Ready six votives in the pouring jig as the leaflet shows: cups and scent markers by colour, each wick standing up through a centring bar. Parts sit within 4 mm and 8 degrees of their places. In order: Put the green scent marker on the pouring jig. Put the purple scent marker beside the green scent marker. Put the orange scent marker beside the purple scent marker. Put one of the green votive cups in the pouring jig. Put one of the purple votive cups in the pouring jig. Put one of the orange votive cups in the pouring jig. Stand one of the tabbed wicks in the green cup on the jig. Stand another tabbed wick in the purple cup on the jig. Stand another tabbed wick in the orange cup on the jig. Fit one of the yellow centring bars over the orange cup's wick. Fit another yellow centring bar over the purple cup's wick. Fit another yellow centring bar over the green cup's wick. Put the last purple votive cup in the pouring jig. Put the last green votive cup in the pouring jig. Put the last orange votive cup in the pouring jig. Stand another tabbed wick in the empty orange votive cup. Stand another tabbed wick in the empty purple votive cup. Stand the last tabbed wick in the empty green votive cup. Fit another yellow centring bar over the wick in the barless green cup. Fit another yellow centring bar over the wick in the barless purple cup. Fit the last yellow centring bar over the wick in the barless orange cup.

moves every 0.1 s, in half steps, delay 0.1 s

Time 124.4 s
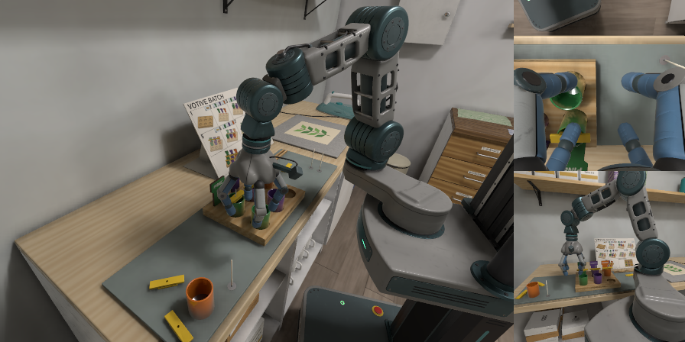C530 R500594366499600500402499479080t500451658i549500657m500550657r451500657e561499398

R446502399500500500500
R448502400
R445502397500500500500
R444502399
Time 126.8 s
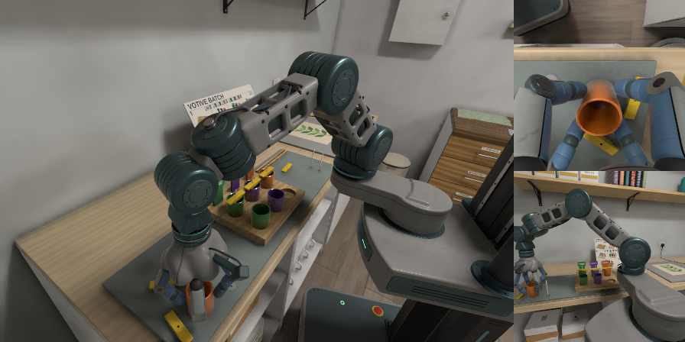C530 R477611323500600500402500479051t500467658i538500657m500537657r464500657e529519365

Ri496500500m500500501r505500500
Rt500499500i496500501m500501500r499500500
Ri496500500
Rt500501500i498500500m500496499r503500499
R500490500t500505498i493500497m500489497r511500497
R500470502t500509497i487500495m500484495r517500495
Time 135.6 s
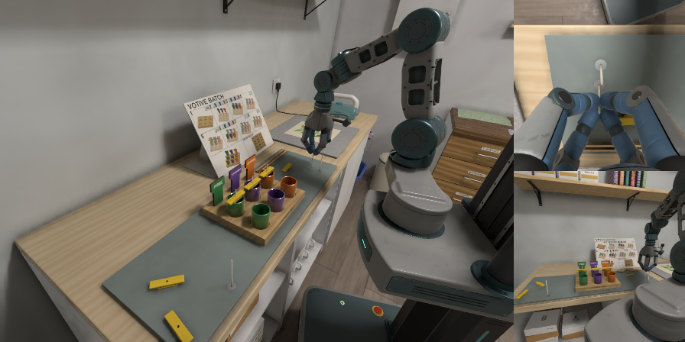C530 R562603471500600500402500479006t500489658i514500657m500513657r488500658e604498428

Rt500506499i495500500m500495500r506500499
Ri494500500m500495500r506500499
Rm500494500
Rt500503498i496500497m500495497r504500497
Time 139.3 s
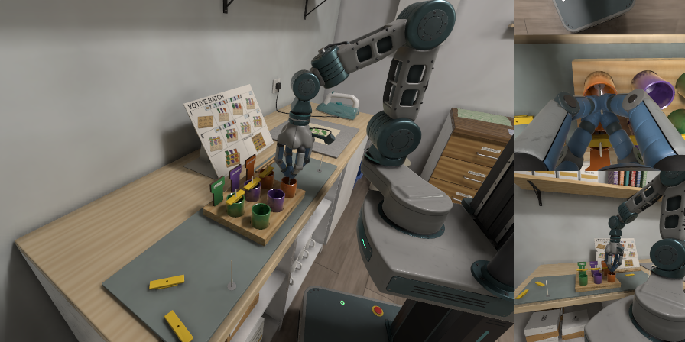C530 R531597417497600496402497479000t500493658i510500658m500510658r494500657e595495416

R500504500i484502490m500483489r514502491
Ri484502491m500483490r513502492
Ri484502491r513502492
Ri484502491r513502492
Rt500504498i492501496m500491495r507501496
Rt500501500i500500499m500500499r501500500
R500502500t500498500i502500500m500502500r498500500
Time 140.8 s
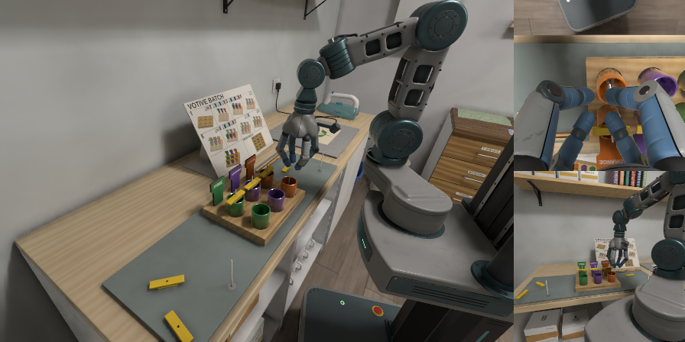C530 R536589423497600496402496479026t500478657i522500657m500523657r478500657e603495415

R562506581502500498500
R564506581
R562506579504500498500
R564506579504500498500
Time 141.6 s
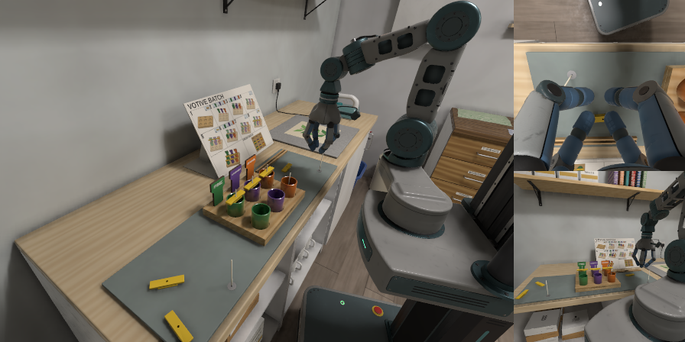C530 R562591456499600498402498479026t500478657i522500657m500522657r478500657e613495416

R530518539502500498500
R515518521
hold
hold
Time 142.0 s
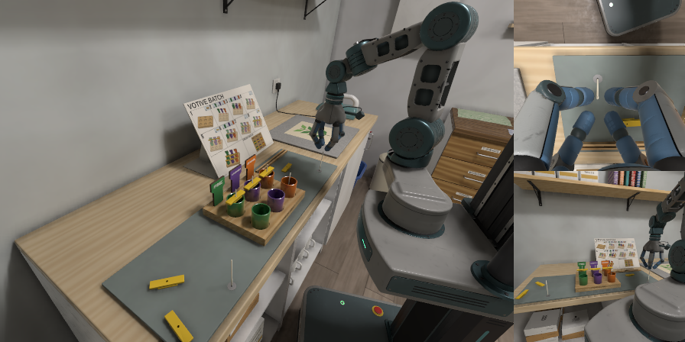C530 R569594465500600499402499479026t500478657i522500657m500522657r478500657e612495419

hold
hold
R500516500t500504500i495500500m500496500r504500500
R500530500
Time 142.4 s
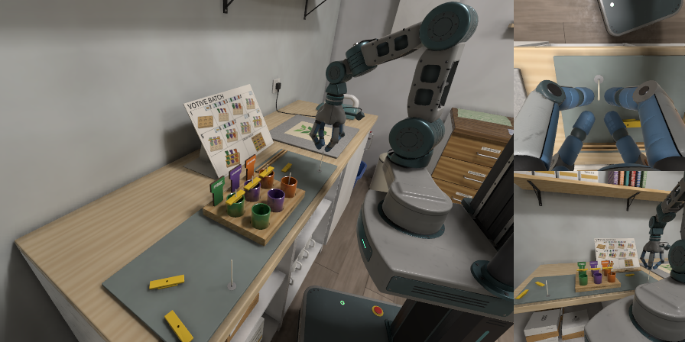C530 R569594465500600500402500479026t500478657i522500657m500522657r478500657e612495419

R500534500t500504500i495500500m500496500r505500500
R500530500t500505500i495500500m500495500r505500500
R500522500i495500500r505500500
R500514500t500505500i495500500m500495500r505500500
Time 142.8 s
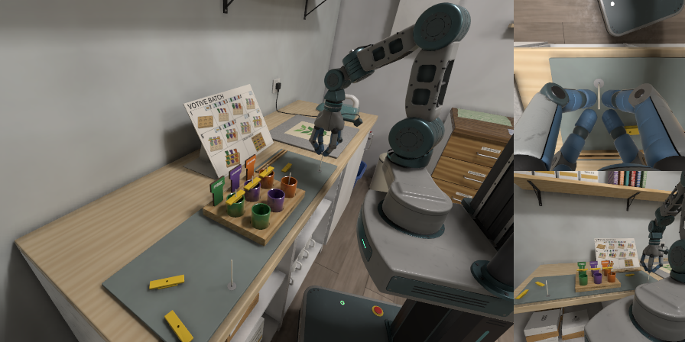C530 R569600465500600500402500479018t500482657i517500658m500518657r482500657e610495421

R500506500t500505500i495500500m500495500r505500500
Rt500505500i495500500m500495500r505500500
Rt500505500i494500500m500495500r505500500
Rt500506500i494500500m500494500r506500500
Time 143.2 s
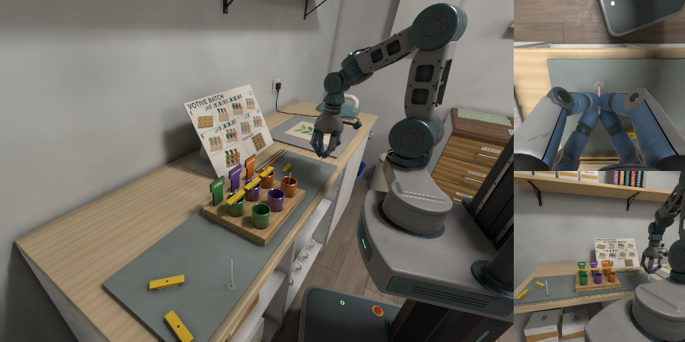C530 R569603465500600500402500479006t500488658i512500658m500513658r488500658e609495422

R500500500t500506499i494500499m500494499r506500499
Rt500505497i493500496m500494497r506500497
Rt500507496i489500494m500491495r510500495
Ri490500495m500491496
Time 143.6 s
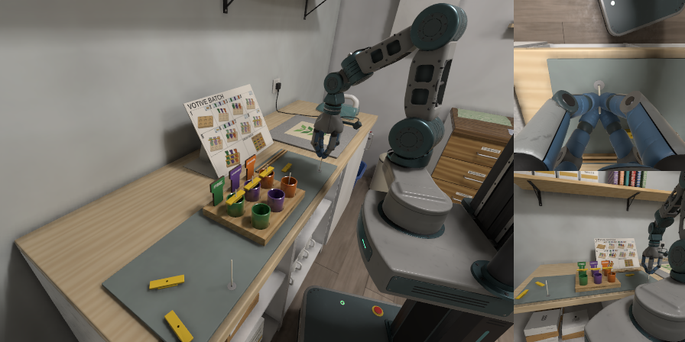C530 R569603465500600500402500479003t500489659i511500660m500511659r489500659e609495422

Rt500508497i487500494m500488494r513500494
R498490498t500512494i481500490m500482490r518500490
R494474492i481500489r519500489
R483460477
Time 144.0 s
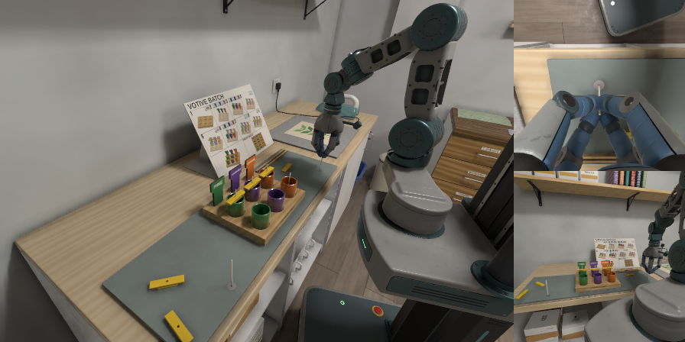C530 R569602465500600500402500479000t500492658i508500659m500509658r491500659e609495422

R466452454r518500489
R453450438
R445452427e517500479
R443454423
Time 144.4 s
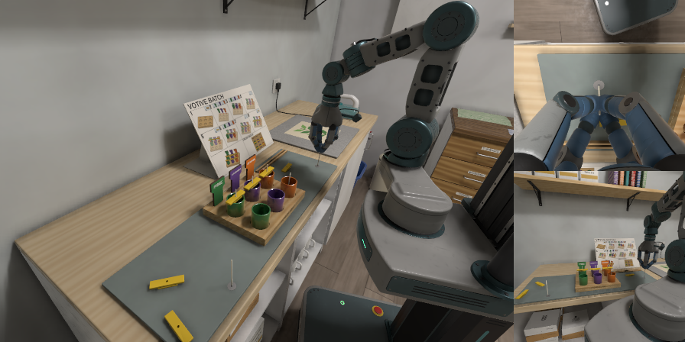C530 R563593457500600500402500479000t500493658i508500659m500509658r491500658e612495415

R443454421
R441454421
R441454421
R441454423
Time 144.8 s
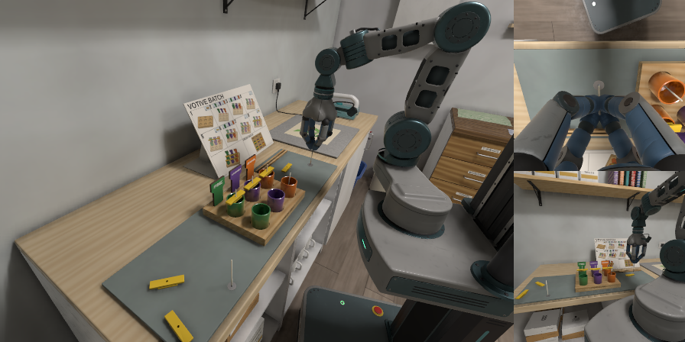C530 R551583441500600500402500479000t500493658i508500659m500509658r491500658e614495413

R439456421
R440464419
R438476417
R438490415
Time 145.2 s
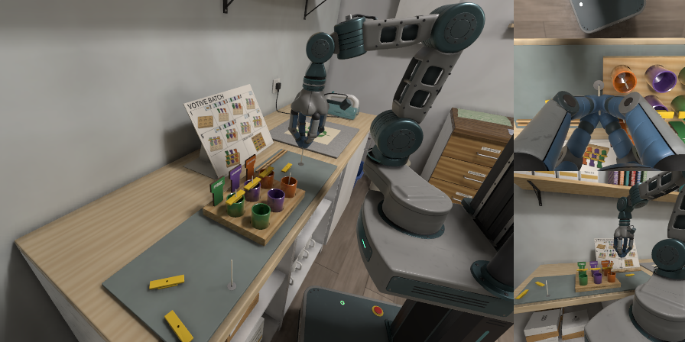C530 R539574424500600500402500479000t500493658i508500659m500509658r491500658e609495414

R436502415500500500500
R440514419
R445530425
R457538442
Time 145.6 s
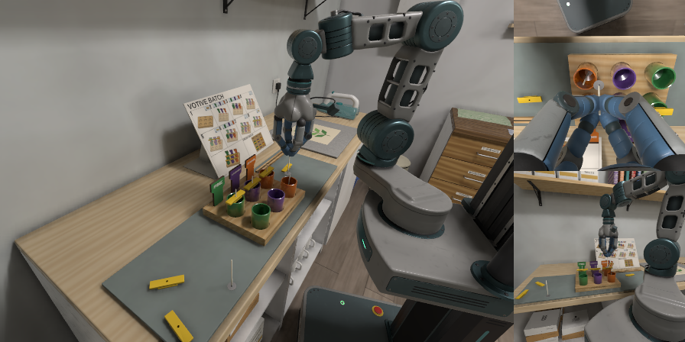C530 R526574407500600501402500479000t500493658i508500659m500509658r491500658e596495414

R474538465
R489528483t500510494i482501489r518501489
R496512496i482501489r518501489
Ri482501489r518501489
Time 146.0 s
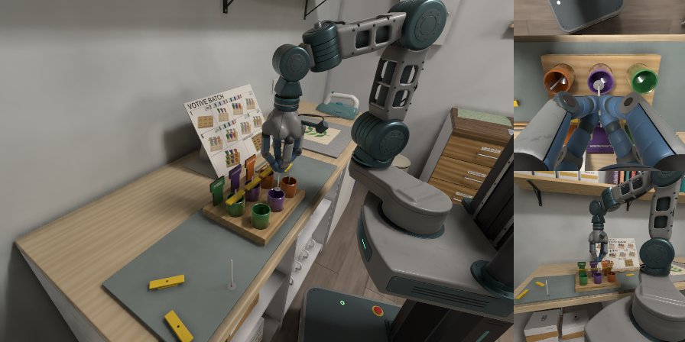C530 R519581398500600501402500479000t500493658i508500659m500509658r491500658e587495412

R500500500t500510495i482502489m499482490r518502489
Ri482502489m499482490r518502489
R500504500i482502489m499482490r518502489
R500518500i482502489m499482489r518502489
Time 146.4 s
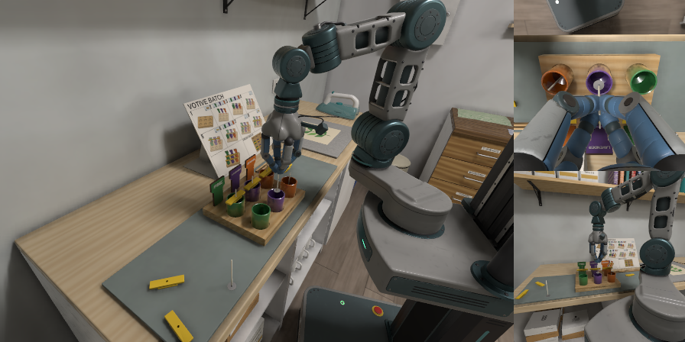C530 R519581398500600500402500479000t500492658i508500659m500509658r491500658e587495412

R500536502498500502500i482502489m499482489r518502489
R502552502i482502489m499482489r518502489
R502558502498500504500i482502489m499482489r518502489
R502548500i482502489m499482489r518502489
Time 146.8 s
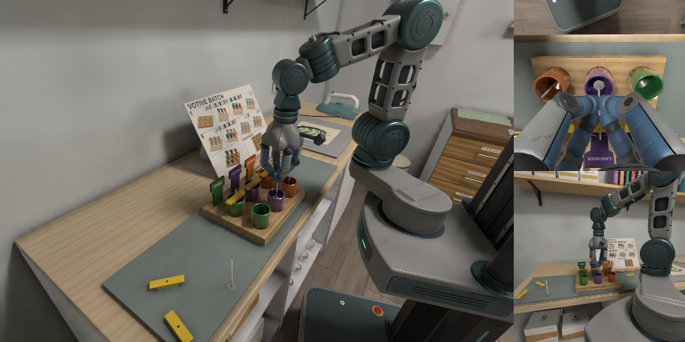C530 R519590398499600499402499479000t500492658i508500659m500509658r491500658e585495412

R502534500i482502489m499482489r518502489
R500526500i482502489m499482489r518502489
R500522500i482502489m499482489r518502489
R500512500i482502489m499482489r518502489
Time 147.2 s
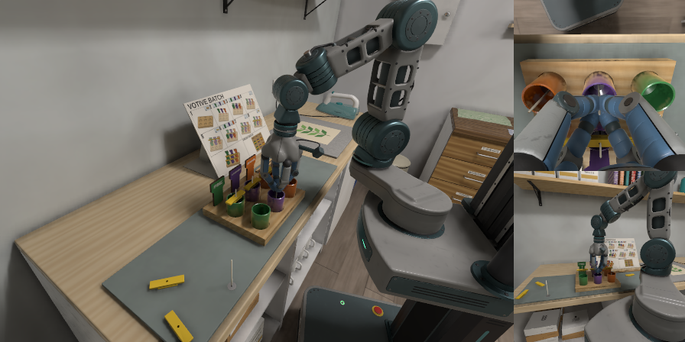C530 R519597398498600499402498479000t500492658i508500659m500509658r491500658e582495411

Ri482502489m499482489r518502489
R500500500i482502489m499482489r518502489
Ri482502489m499482489r518502489
Ri482502489m499482489r518502489
Rt500505497i491501495m499491495r509501495
R500502500t500501500i499500500m500501500r500500499
Rt500498500i502500500m500502500r498500500
Rt500496500i504500500m500504500r496500500
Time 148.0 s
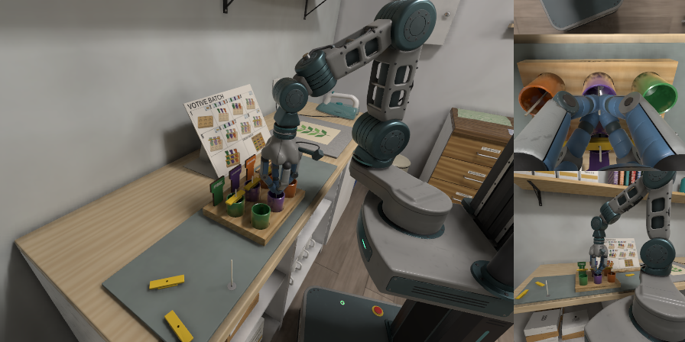C530 R519598398498600499402497479000t500492658i508500659m500510658r490500659e581495411

R500490500t500489500i511500499m500509499r491500499
R500472498t500485499i515500498m500514499r487500499
R493456482t500490499i511500498m500509499r490500499
R478452455i505500499r495500499
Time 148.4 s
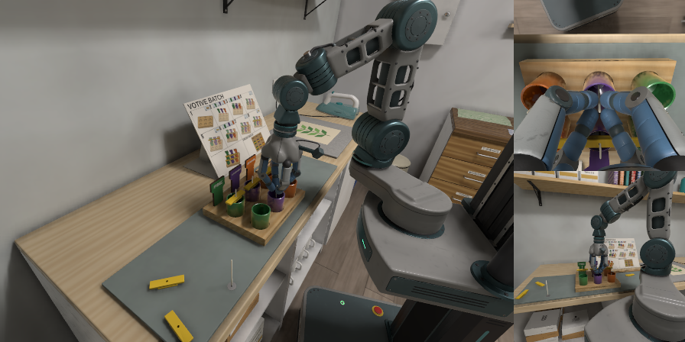C530 R519596398498600499402498479017t500482658i517500658m500518658r483500658e582495411

R467466428r499500500
R458486410502500498500
R456502402
R455506398500500498500
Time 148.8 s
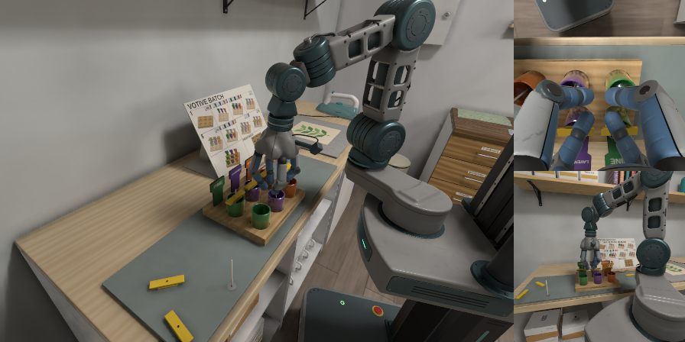C530 R513589385498600499402498479026t500477657i522500657m500522657r478500658e577495407

R455506398
R454506400e432518449
R454506400500500500500
R456506400
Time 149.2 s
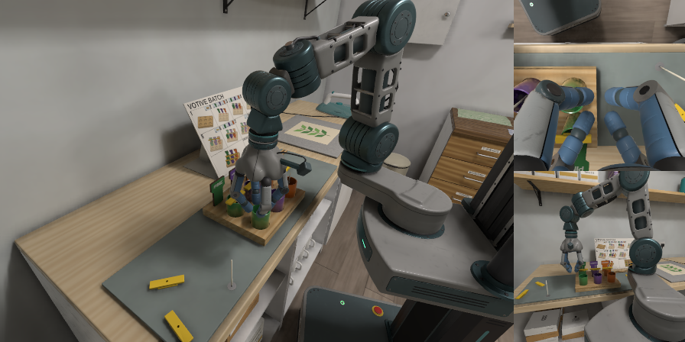C530 R503590363500600500402500479026t500477657i522500657m500522657r478500658e562497397

R454506400
R456508404500498500500
R467510424
R478518449
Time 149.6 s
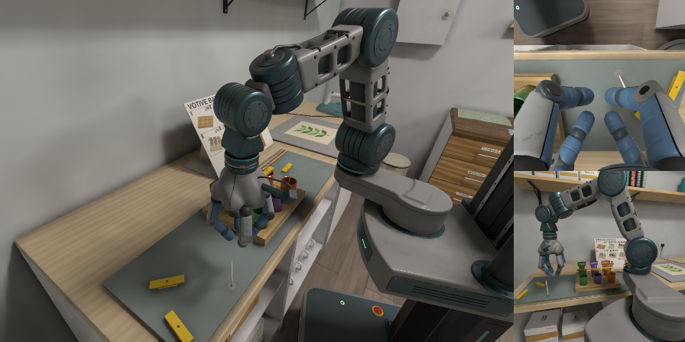C530 R495591345500600500402500479026t500477657i522500657m500522657r478500658e549502383

R489518473
R496510492
R498502498
hold
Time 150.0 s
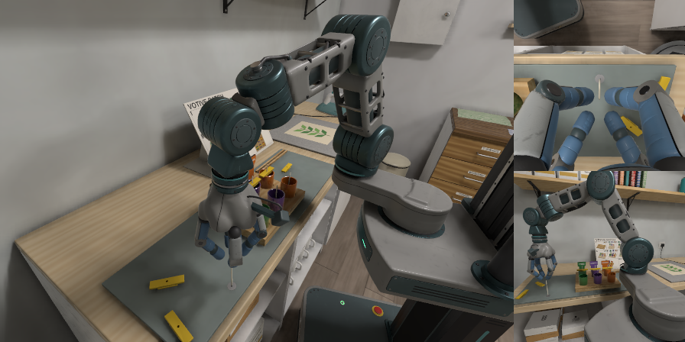C530 R491594336500600501402500479026t500477657i522500657m500522657r478500658e544504377

hold
R502516500t500504500i495500500m500495500r505500500
R502530500
R500536500t500504500r506500500
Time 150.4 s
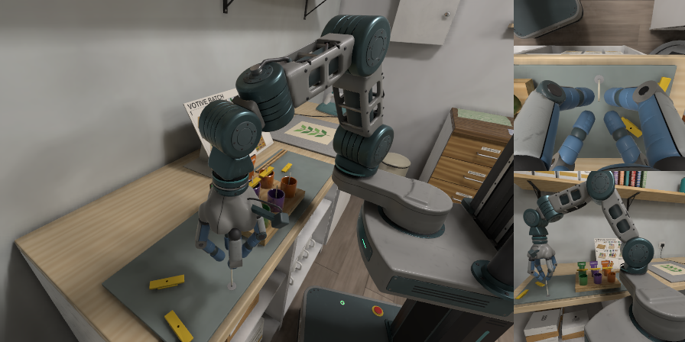C530 R491596335500600500402500479023t500479657i520500657m500521657r480500658e544504377

R500530500t500504500i495500500m500495500r506500500
R502522500t500504500i495500500m500495500r506500500
R502514500t500504500i495500500m500495500r506500500
R500506500t500505500i495500500m500495500r506500500
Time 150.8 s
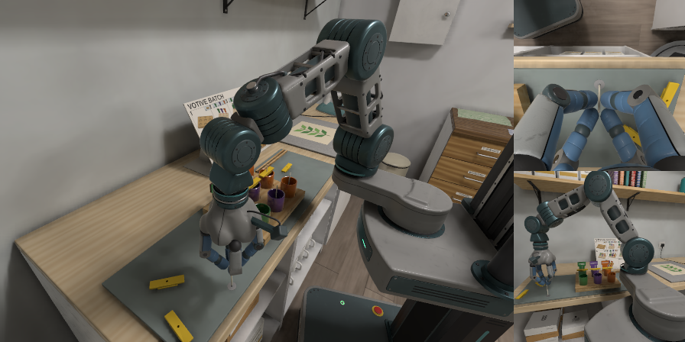C530 R491602335500600500402500479012t500484657i515500657m500515657r486500658e542506376

Rt500505500i495500500m500495500r506500500
Rt500505500i495500500m500495500r506500499
Rt500505500i494500500m500494500
Rt500506499i494500499m500493499
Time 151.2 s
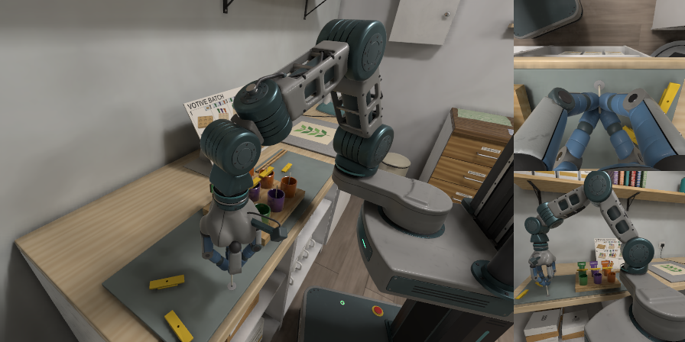C530 R491603335500600500402500479006t500488658i511500658m500512659r490500659e542506376

Rt500504498i494500497m500494497r507500497
Rt500506497i491500495m500491495r510500495
Rt500506497i492500496m500492496r510500496
Rt500508496i488500494m500488494r514500493
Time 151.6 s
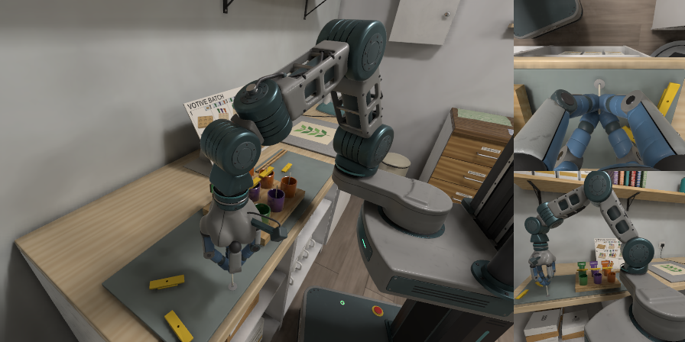C530 R491603335500600500402500479000t500491658i509500658m500509658r491500659e542506376

R502490504t500511494i482500490m500483490r520500489
R504472510m500482490
R511454531m500483490
R519444557
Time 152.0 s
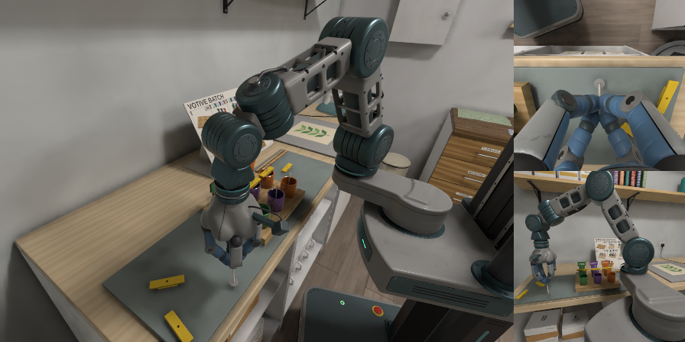C530 R492599337500600500402500479000t500491657i509500658m500508658r492500659e543505377

R528440579
R534440592
R534444596
R536448598
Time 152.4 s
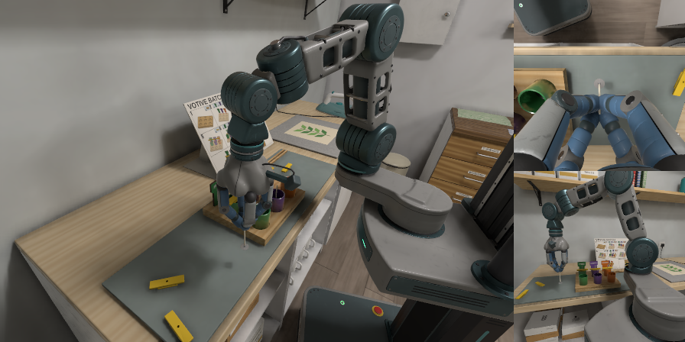C530 R498587353499600500402499479000t500491657i509500658m500508658r492500659e554499389

R536458598
R536474598
R530492585
R521510561
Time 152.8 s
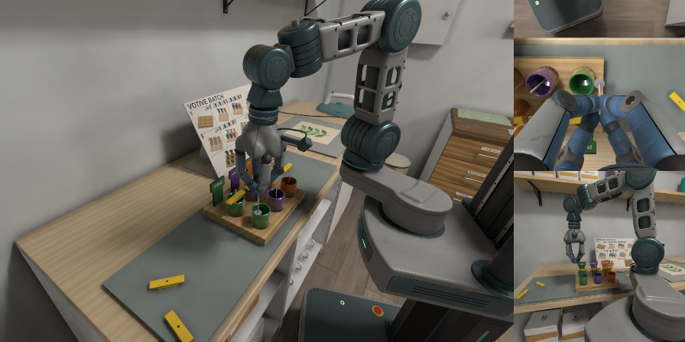C530 R505579374499600500402499479000t500491657i509500658m500508658r492500659e568496401

R513514533
R503508512
hold
hold
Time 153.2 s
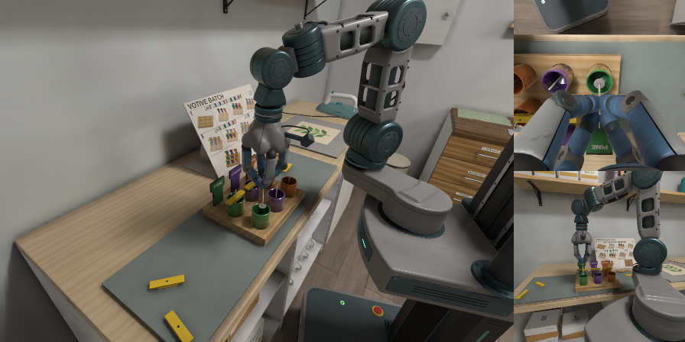C530 R508581380500600500402500478000t500491657i509500658m500508658r493500659e572495405

hold
R500520500
R500538500500500502500
R500554500502500504500
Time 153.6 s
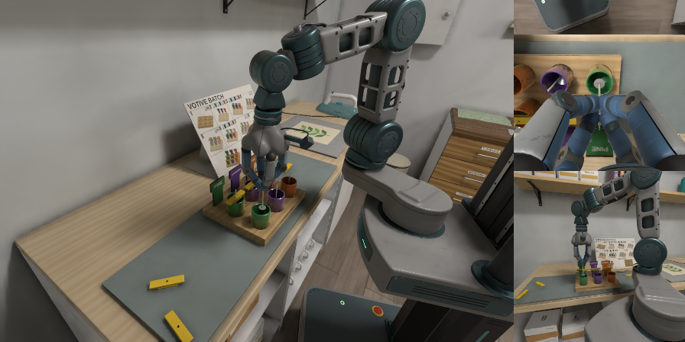C530 R507584380500600500402500479000t500491657i509500658m500508658r493500659e571495405

R502558500502500506500
R502550500
R500534502
R500526500t500509495i482501489m501484490r520501488
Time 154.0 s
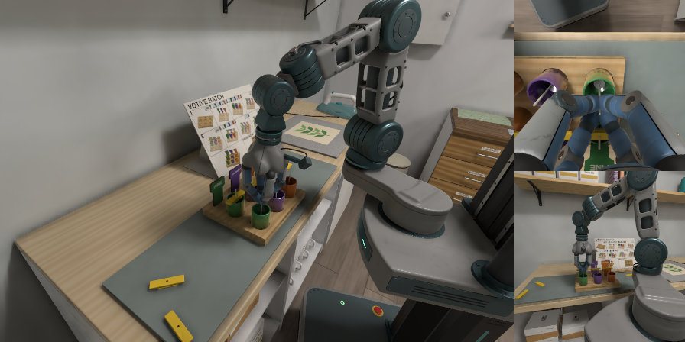C530 R507594380497600501402498479000t500491657i509500658m500508658r493500659e569496403

R500522500i482501489m501484490r520501488
R500514500i482501489m501484490r520501488
Ri482501490m501484491r520501488
Ri482501490m502484491r520501488
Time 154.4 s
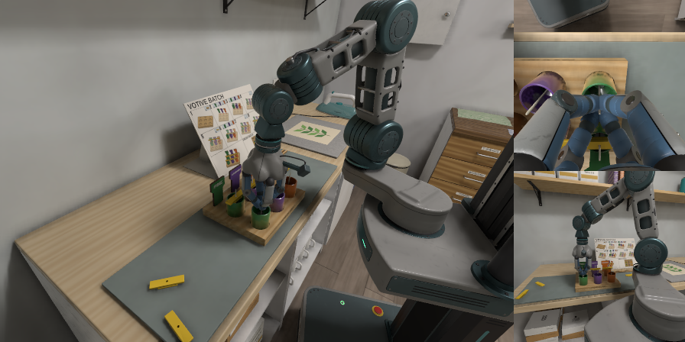C530 R507598380497600501402497479000t500491657i509500658m500508658r493500659e567496403

Ri482501490m502484491r520501488
Ri482501489m502484490r520501488
Rt500505498i491500495m501492496r510500495
R500500500t500499500i500500499m500499500r499500500
R500502500t500498500i502500500m500502500r498500500
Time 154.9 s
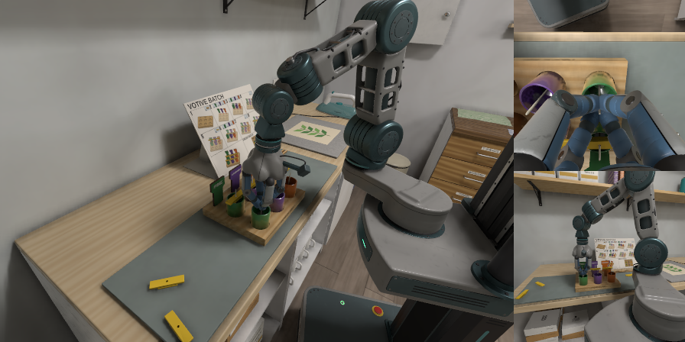C530 R507598380497600501402497479000t500491658i509500659m500509658r492500659e567496403

Rt500496500i504500500m500504500r496500500
R500490500t500490500i510500500m500511499r488500499
R500470498t500478500i522500499m500523499r476500498
R491456484500494500500t500482499i524500499m500525499r475500499
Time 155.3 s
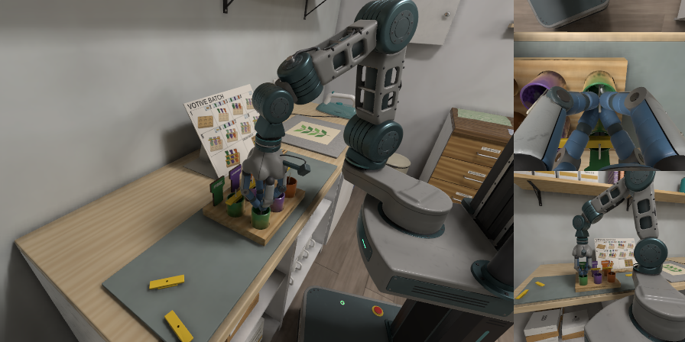C530 R507597380497600501402497479013t500484658i516500658m500515658r485500659e567496403

R474454457500484500500t500484499i518500499m500518499r482500499
R457468430500472498500t500492500
R448492412502460498500i503500500m500503500r497500500e438518453
R444514405502450498500
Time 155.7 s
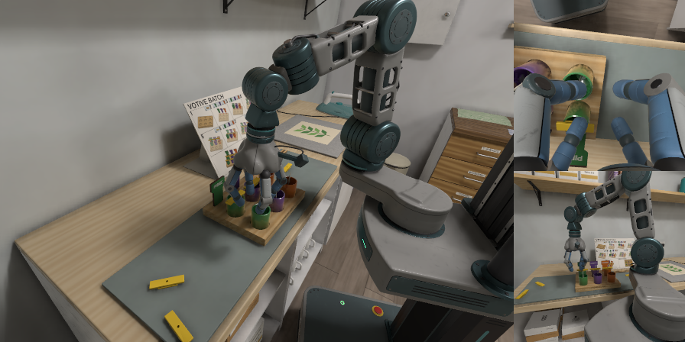C530 R501589370497600501407498464053t500465657i536500658m500536657r464500658e565496400

R446528405500442500500
R446534405498438500500
R446536407500436500500
R446536409500434500500
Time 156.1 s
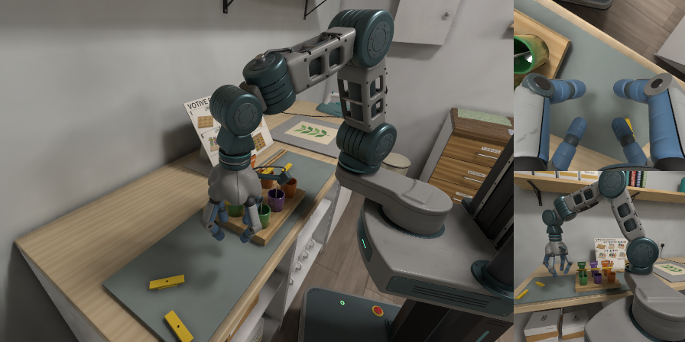C530 R490595350499600500429499429054t500464658i537500658m500537657r463500658e549502387

R446536407500434500500
R446536407500436500500
R446536407500440500500
R448538410498446500500
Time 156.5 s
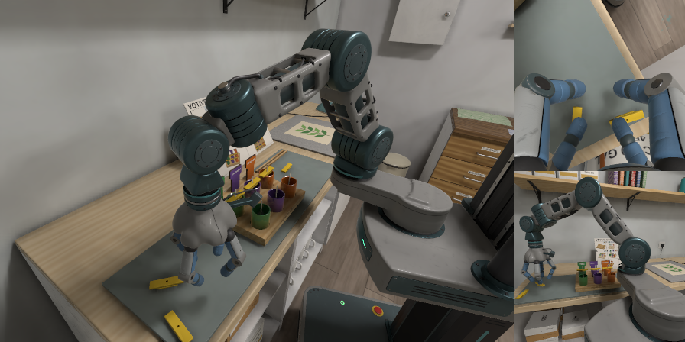C530 R479602331500600501469501405054t500464658i537500658m500537657r463500658e535510372

R450538414498454500500
R457536430500466502500
R472534453500478502500
R487526477498488502500
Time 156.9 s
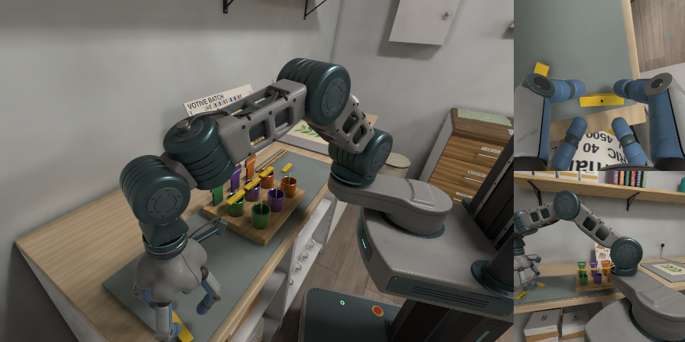C530 R469610314501600501499501400054t500464658i537500658m500537657r463500658e524521357

R494512494
hold
hold
hold
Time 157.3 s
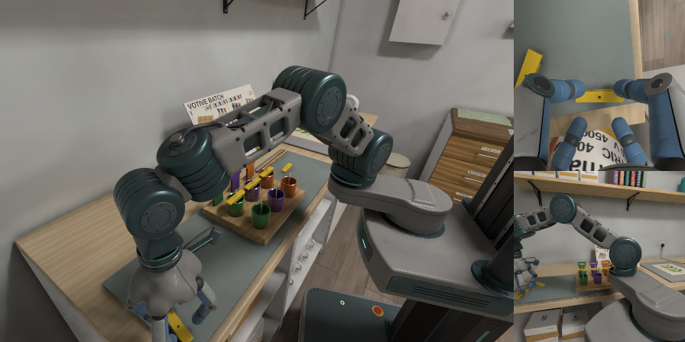C530 R468612313500600500502500400054t500464658i537500658m500537657r463500658e522524354

R500512500t500505500i494500500m500495500r506500500e500510502
R502522500e498516502
R502528500t500505500i494500500m500495500r506500500
R500524500t500505500i494500500m500495500r506500500
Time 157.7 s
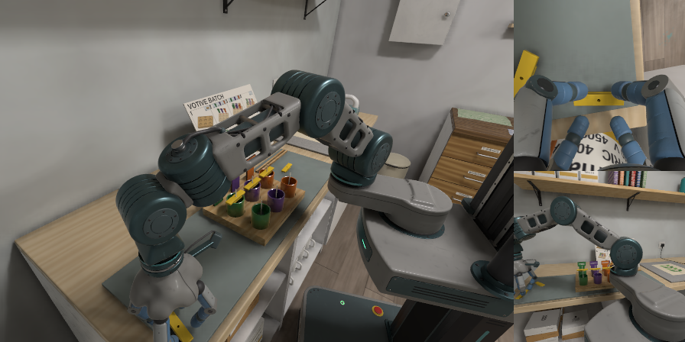C530 R468615312500600500502500400048t500467658i533500658m500534657r467500658e522525354

R500518500t500505500i494500500m500495500r506500500
R500512500t500505500i494500500m500495500r506500500
Rt500505500i494500500m500495500r506500500
Rt500505500i494500500m500495500r506500500
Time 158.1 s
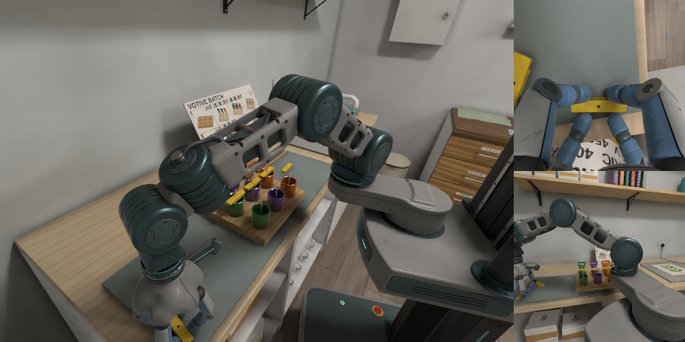C530 R468619312500600500502500400035t500474658i526500658m500528657r474500658e521527354

Rt500505500i494500500m500495500r506500500
Rt500500499i499500500m500498500r501500500
Rt500504498i494500497m500494498r507500497
Rt500508496i488500494m500489494r513500493
Rt500511495i483500491m500484492r517500491
hold
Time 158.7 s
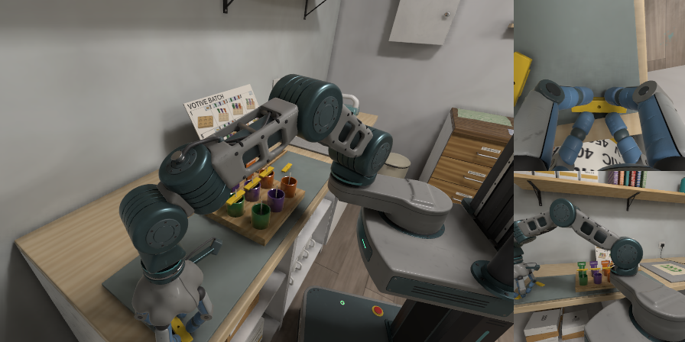C530 R468619312500600500502500400028t500477657i522500658m500524657r477500658e521527354

Ri486500493m500489495r515500493
Rt500502500i495500498m500497499r506500498
Rt500503499i494500497m500495498r506500497
Ri493500497m500494498r508500497
Rt500504498i491500496m500493497r509500496
R502496502t500505497i490500495m500492496r510500495
R506478506i489500495m500491496r511500495
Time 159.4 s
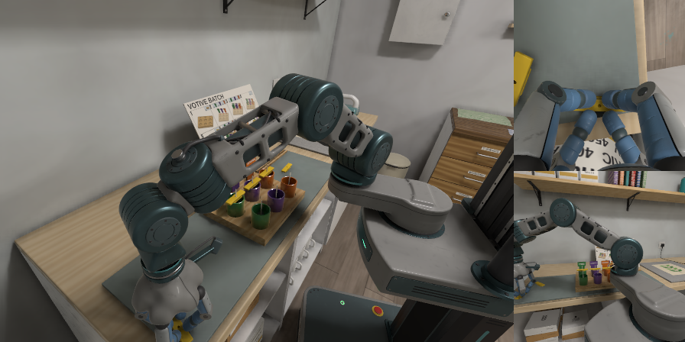C530 R468618312500600500502500400019t500481656i518500655m500519655r482500656e521527354

R515458525500508500500
R528448549500522500500
R541448574500534500500
R548452584500544500500
